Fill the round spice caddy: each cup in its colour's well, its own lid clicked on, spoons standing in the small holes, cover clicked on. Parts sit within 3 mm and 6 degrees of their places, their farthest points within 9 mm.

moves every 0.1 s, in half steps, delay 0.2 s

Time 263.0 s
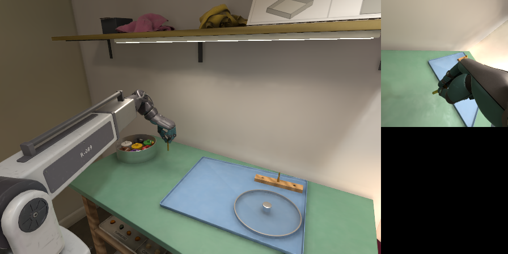C522 R467613483501600500600499497000t516540622i523551620m507555623r492529565l483531558e437564455

R368506544499524504500
R368506546499524504500t498506498r500501498
R372506544499520504500
R379506542499516504500
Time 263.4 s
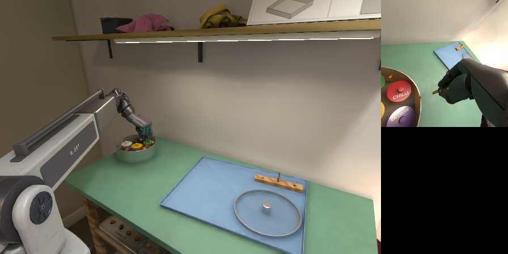C522 R439614492501600500598499479000t516540622i523551620m507555623r492529565l483531558e413564468

R405510532
R437512523
R469508513
hold
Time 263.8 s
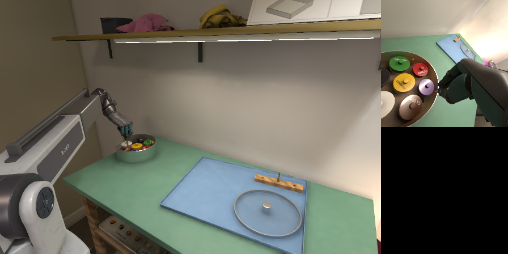C522 R417615499501600500595499470000t515540622i523551620m507555623r492529565l483531558e393565479

hold
R502500500
hold
hold
R504500501
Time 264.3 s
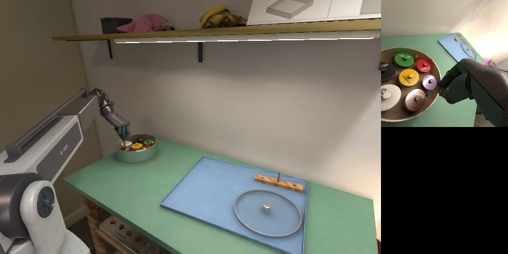C522 R414616500500600500595500470000t515540622i523551620m507555623r492529565l483531558e390566480

R506500499500502500500
hold
hold
hold
R504520501
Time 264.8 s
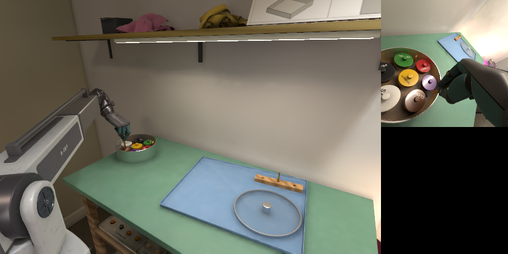C522 R415616500500600500595500469000t515540622i523551620m507555623r492529565l483531558e390566480

R504540499
R504548499
R504542501
R502534500
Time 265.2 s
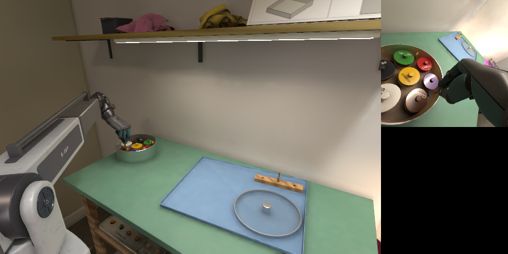C522 R415621500500600500595500469000t515540622i523551620m507555623r492529565l483531558e390570480

R502522500
hold
hold
R502500500
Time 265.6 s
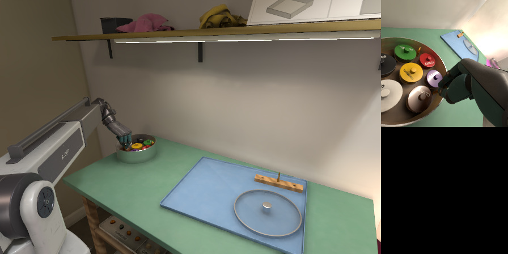C522 R415627500500600500595500469000t515540622i523551620m507555623r492529565l483531558e390576480

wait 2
R502504500
R502508502
R500512502
R500512500
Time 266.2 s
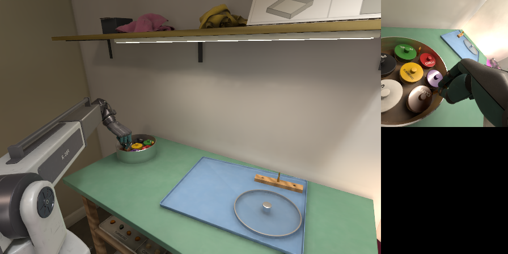C522 R415628500500600500595500469000t515540622i523551620m507555623r492529565l483531558e390576480

R502510498
R504508499
R502508500
R502508502
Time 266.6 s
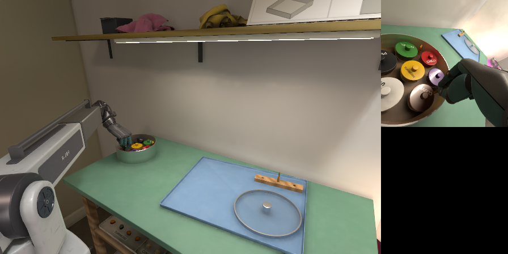C522 R415630500500600500595500469000t515540622i523551620m507555623r492529565l483531558e390579480

R501508504
R501508504
hold
R500502500
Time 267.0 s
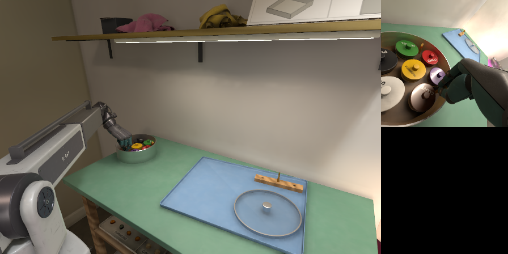C522 R415632500500600500595500469000t515540622i523551620m507555623r492529565l483531558e390580481

hold
hold
Rt499504499m499495498r500500499
R502502500t500501500i500499500m500499500l500500501
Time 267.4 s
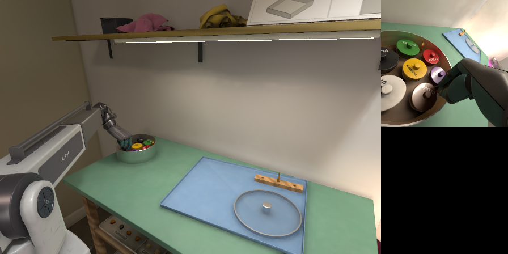C522 R414633501500600500595500469000t515540622i523551620m507555623r492529565l483531558e390581481

Rt500499500i500501500m500501500r499500500l499500500
R502504500r499500500l501500500
Rt500499499i500502500m500501499r500500499l501500500
R502502500m500501500r501500500l501500500
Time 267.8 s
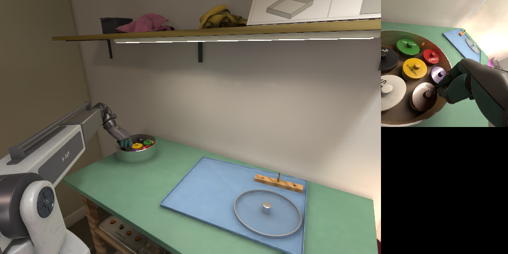C522 R414633501500600500595500469000t515539622i523551620m507556623r492529565l483531558e390581481

Rt500497500i500504501m500504500
Rt500493500i500509502m500507500r500500503l500500502
Rt500494500i500509502m500506500r499501507l500500508
Rt500497500i500507502m500503500r499501506l500500506
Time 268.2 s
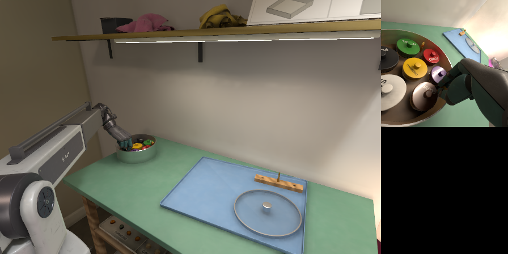C522 R414634501500600500595500469003t515537622i523553621m507558623r493529565l483531557e390581481

Rt500499500r499501505l500501508
Rr499501503l500501506
R504498501i500501500r500501503l500501506
R506478499t500496500i500504500m500504500r500501503
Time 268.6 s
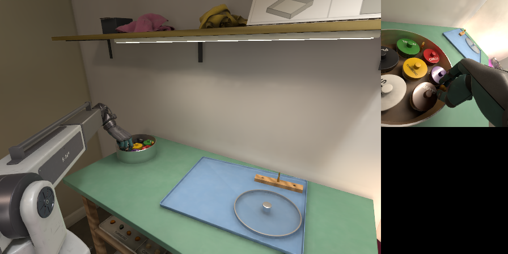C522 R414634501500600500595500469015t515532622i523562623m507563623r492530573l482531565e390581481

R515452497i500504500
R548438484500498500500r500500502l500501502
R588440471500496500500
R621458460500492500500
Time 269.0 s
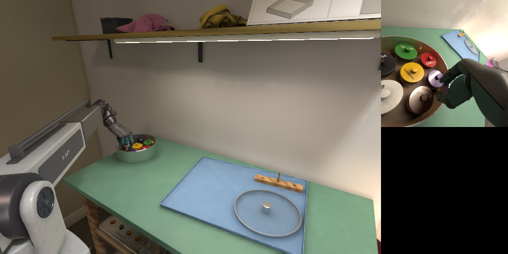C522 R416627500500600500595500469022t515529622i523566623m507567623r492532577l482532569e391577481

R632478456498488500500
R636494457498486500500
R636500457500484498500
R638504455500484498500
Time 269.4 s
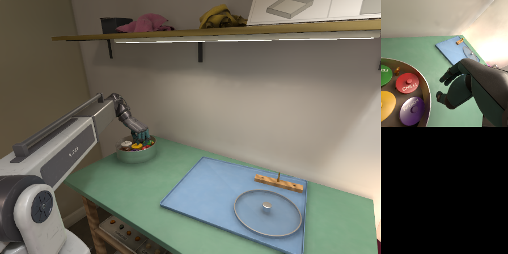C522 R440620492499600500597501476023t515528622i523566623m507567623r492532579l482532570e409570472

R638504455500484498500
R638506455500484498500
R638506455500484498500
R636506455500484498500
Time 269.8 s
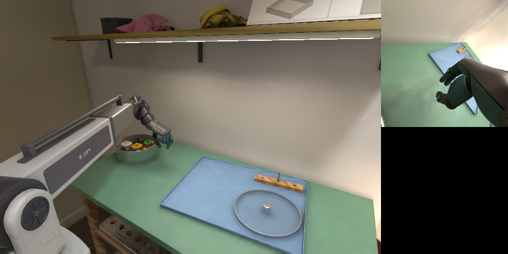C522 R468620482499600500599501487023t515528622i523566623m507567623r492532579l482532570e433570460

R638506455500484498500
R638506455500484498500
R638506457500484498500
R636506457500484498500
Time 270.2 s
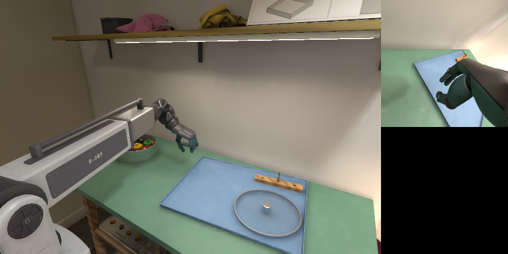C522 R496621473499600500600501498023t515528622i523566623m507567623r492532579l482532570e456571449

R638506455500484498500
R638506455500484498500
R638506457500484498500
R638506455500484500500
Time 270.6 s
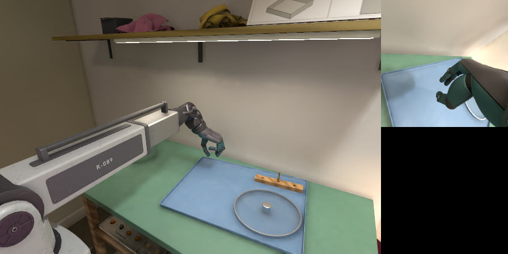C522 R521622465500600500600500508023t515528622i523566623m507567623r492532579l482532570e480571438

R636506457500484500500
R638506455500484498500
R636506457500484498500
R633506459500486498500
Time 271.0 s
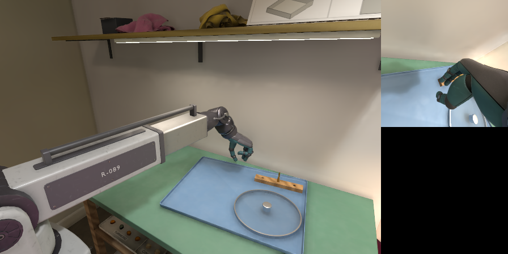C522 R552623454499600500598501521023t515528622i523566623m507567623r492532579l482532570e505572429

R631508460500490498500
R605510468500494498500
R575512477
R541510489
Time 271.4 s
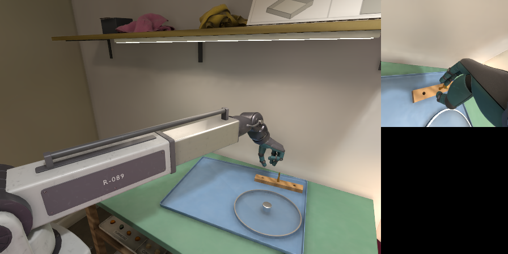C522 R579624445499600500595501530023t515528622i523566623m507567623r492532579l482532570e531573420

hold
hold
R500500502
hold
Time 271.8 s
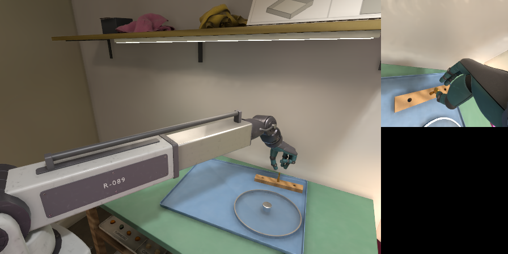C522 R586626443500600500595500531023t515528622i523566623m507567623r492532579l482532570e540575417

hold
hold
R497500504
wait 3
R500522502t500502500i500498500m500497500
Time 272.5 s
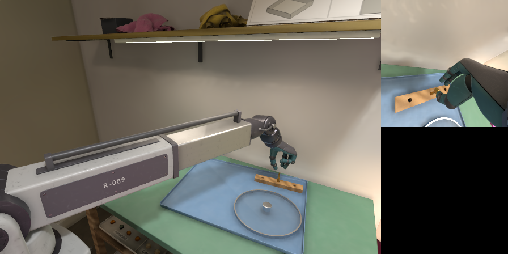C522 R586626443500600500595500531023t515528622i523566623m507567623r492532579l482532570e540575417

R500542502t500504500i500496500m500494500
R500544502t500504500i500496500
R500530502t500504501i500495500m500494500
R500518502t500504500i500495499m500494500
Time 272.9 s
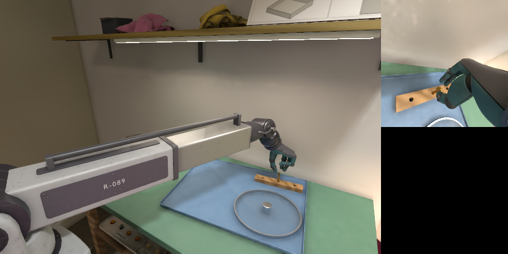C522 R586630443500600500595500531020t515530622i523565623m507565623r492532579l482532570e540579418

Rt500504500i500495499m500494500
Rt500505500m500494500
Rm500494500
Rt500504500i500497499
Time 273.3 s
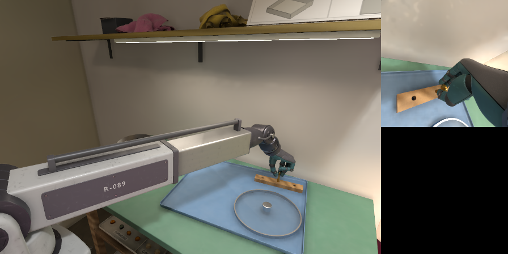C522 R586635443500600500595500531008t515535622i523559622m507557623r492532579l482532570e540582418

Rt500500499i500496499m500499499
Rt500500499
hold
Rt500502499i500501500m499498499
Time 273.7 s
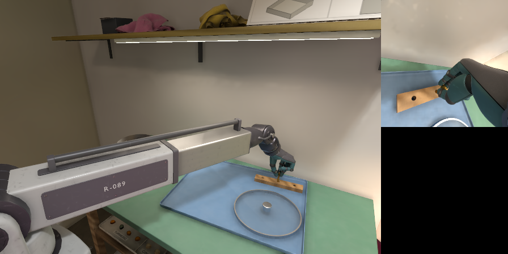C522 R586635443500600500595500531003t515537623i523555621m507554624r492532579l482532570e540582418

Rt500507498i499500500m499496499r500499497l501500499
Ri500499500r500499496l501499496
Rt500505499i500499500
Rt499503499r500499496l501499496
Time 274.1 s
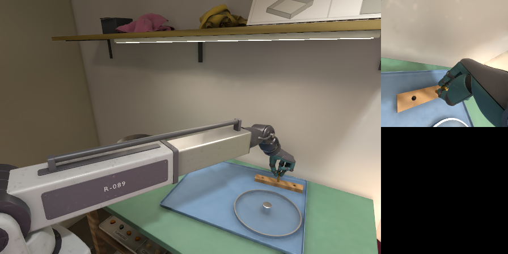C522 R586635443500600500595500531003t515536622i523554621m506554623r492532579l482532570e540582418

Rm500496498r500499496l501500497
Rr500499496
Rt499504499m500495498r500499496l501500498
Ri500499500
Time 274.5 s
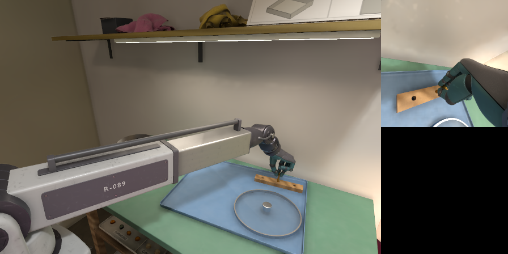C522 R586635443500600500595500531000t516538622i523554621m506554624r492530574l483531566e540582418

Rt499505499r500500497
hold
Rt499505498r500500497l501500500
hold
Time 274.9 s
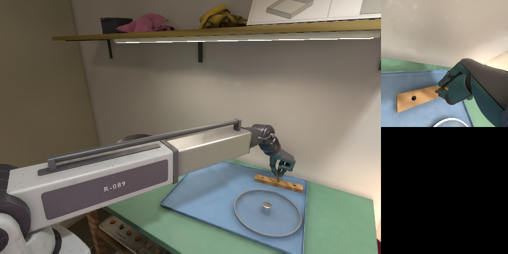C522 R586635443500600500595500531000t516538622i523553621m507553624r492530570l483531563e540582418

Rl501500499
hold
Rt499505498m499494497r499500497
R500496502
R498478502i500499500
R491456505t499506498l501500500
R469432517r500500497
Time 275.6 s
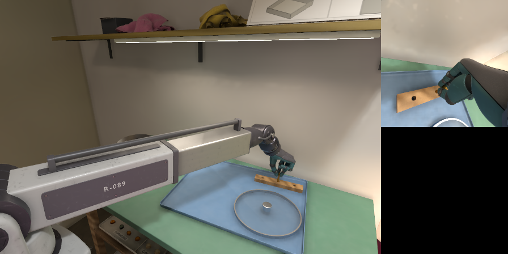C522 R586634443500600500595500531000t516538622i523553621m506553623r492529568l483531561e540582418

R439420534500498500500l501500499
R410432549t498506498
R390456560500498500500r500500497
R381478564500498502500
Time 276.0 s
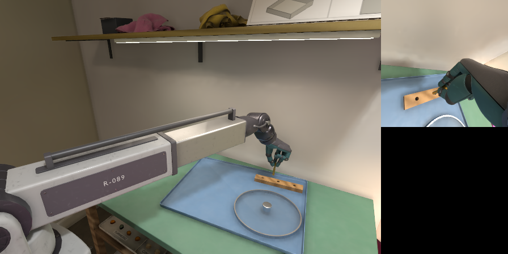C522 R580622446500600500595500531000t516539622i523552620m506553623r492529567l483531560e534571420

R379490566500496502500m500494497l501500500
R381498566
R379500566500496500500
R379500566
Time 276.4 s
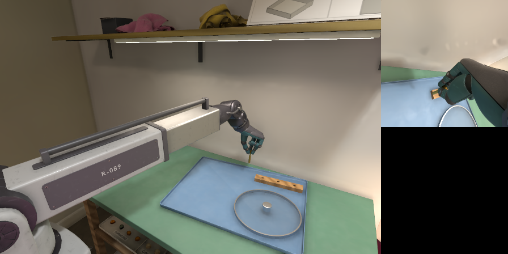C522 R559616457500600500595500532000t515539622i523552620m506553623r492529566l483531559e513566430

R379500566500496502500
R379500566500496502500
R381500566500496502500
R378498568500496502500
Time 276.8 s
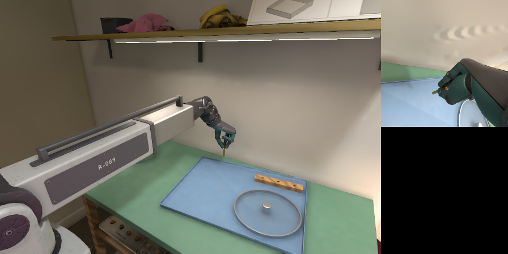C522 R531615473501600500594499535000t515539622i523552620m506553623r492529566l483531559e491566440

R379498566500496502500
R379500566
R381500566502496500500
R381500564
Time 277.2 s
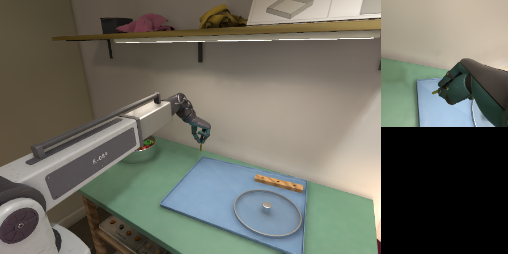C522 R506615486500600499593500537000t515539622i523552620m506553623r492529566l483531559e470566451

R381500564500496502500
R379500566500496502500
R381498566500496502500
R381498564500496502500
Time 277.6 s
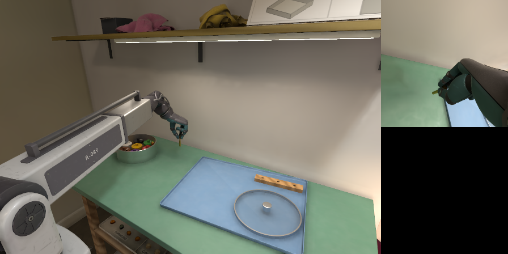C522 R480615500501600500592499539000t515539622i523552620m506553623r492529566l483531559e448566462

R381498566500496502500
R381500564502496502500
R381500564502496502500
R381500564500496500500
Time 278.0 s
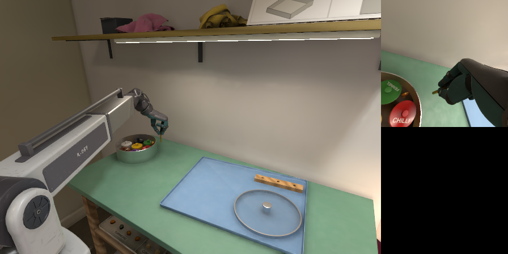C522 R455615513501600499591500541000t515539622i523552620m506553623r492529566l483531559e428565474

R381498564500496500500
R383500563
R390502560
R417506546500498502500
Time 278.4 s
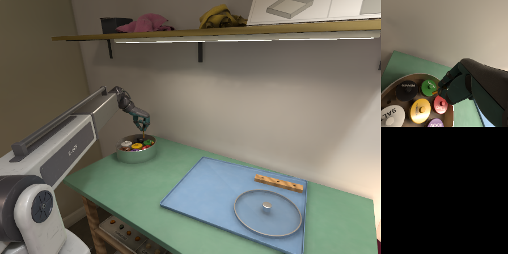C522 R430615527501600500590499544000t515539622i523552620m506553623r492529566l483531559e406565487

R441508532
R473504516
hold
hold
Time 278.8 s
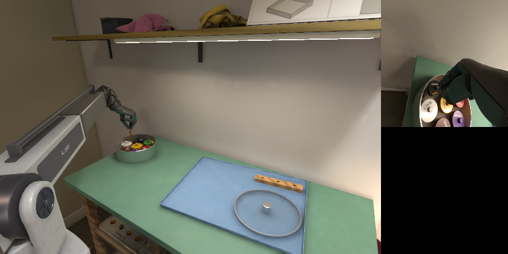C522 R411616537501600499590500545000t515539622i523552620m506553623r492529566l483531559e390566497

hold
R502500500
hold
R504500499
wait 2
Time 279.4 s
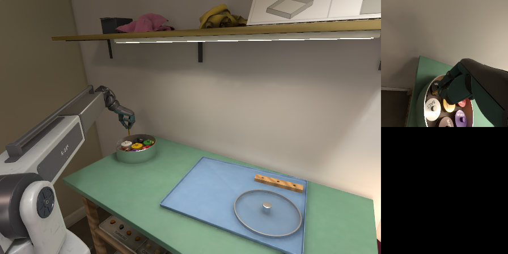C522 R410616538500600500589500545000t515539622i523552620m506553623r492529566l483531559e389566497

hold
R504516501500500498500
R506530501499500496500
R506538501
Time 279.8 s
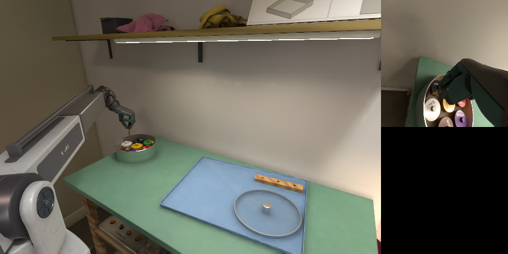C522 R410616537500600500589500545000t515539622i523552620m506553623r492529566l483531559e390566497

R504536501
R502528498
R502516500
R502506500
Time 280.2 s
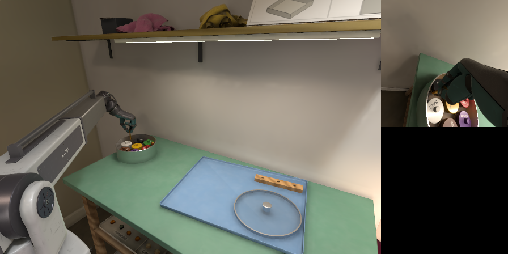C522 R411623538502600499589499545000t515539622i523552620m506553623r492529566l483531559e389573498

hold
hold
hold
hold
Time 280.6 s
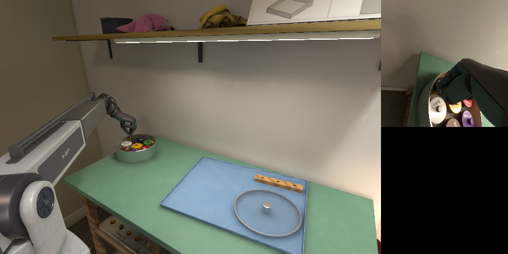C522 R411626538502600499589499545000t515539622i523552620m506553623r492529566l483531559e390575498

R502500500
R500504500
R500508500
R500512500
R502512500
R500512500
R500512500
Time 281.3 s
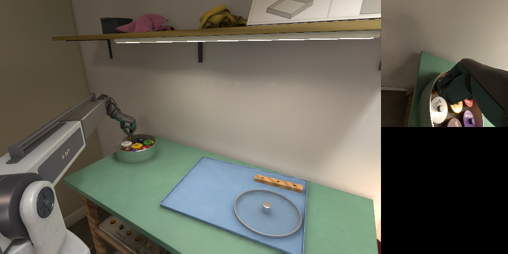C522 R411627538502600499589499545000t515539622i523552620m506553623r492529566l483531559e389576498

R500512500
R504510499
R504508499
R504508501
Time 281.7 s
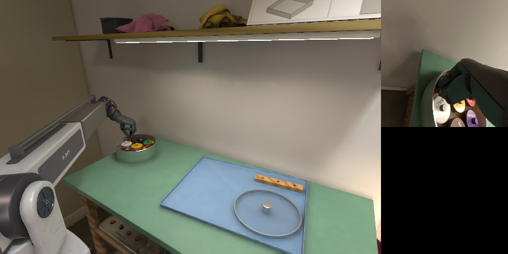C522 R410630538502600499589499545000t515539622i523552620m506553623r492529566l483531559e389578498

R502508500
R500508500
R498506502
R500504502
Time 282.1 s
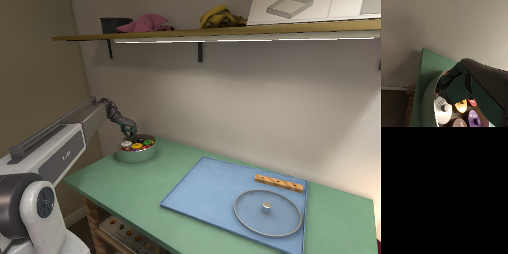C522 R411632538502600499589499545000t515539622i523552620m506553623r492529566l483531559e389580498

hold
hold
hold
Rt499503499m500497498
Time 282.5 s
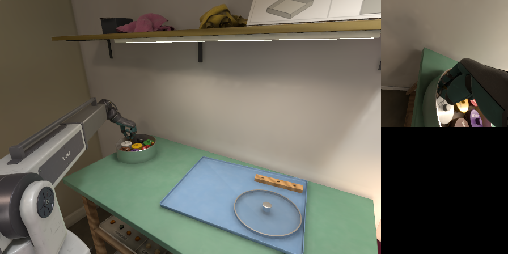C522 R410633538502600499589498545000t515539622i523552620m506553623r492529566l483531559e389581498

R502502500t499500500m500499500r500500501l500500501
Rt500499500i500501500m500501500r500500501l500500501
R502504500t500499500r500500499l501500500
Rt500499500i500502501m500501500r500500499l500500499
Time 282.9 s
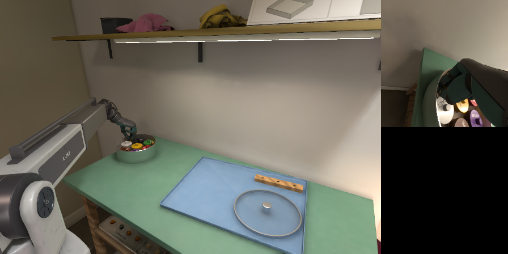C522 R410633538502600499589499545000t515538622i523552620m507554623r492529566l483530559e389581498

Rt500499500
R502500498t500495499i500505501m500505499r500500501l500500501
Rt500493500i500509502m500509499r499501506l500501506
Rt500495500m500507499r499501507l500500505
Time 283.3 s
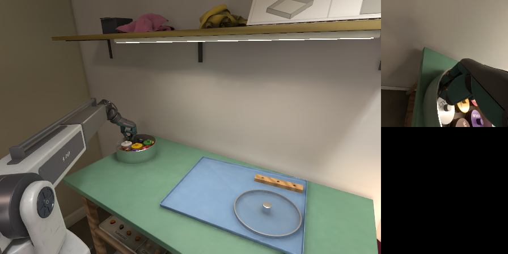C522 R410633538502600499589499545003t515537622i523554621m507555624r493529566l482530558e389582498

R500500500l501500506
Rt500501500r499502504l500501507
R502500500r500501503
Rr500501503
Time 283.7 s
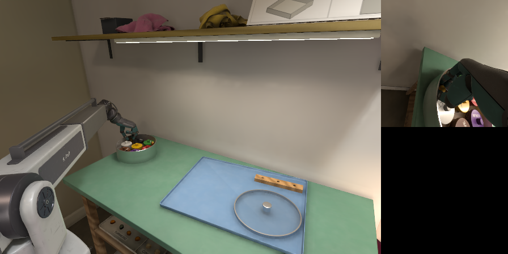C522 R410634538502600499589499545016t515531622i523562623m507563623r492530572l482530564e389582498

Rr500500502
Rr500500502l500501502
hold
R502496500t500498500i500502500m500501500
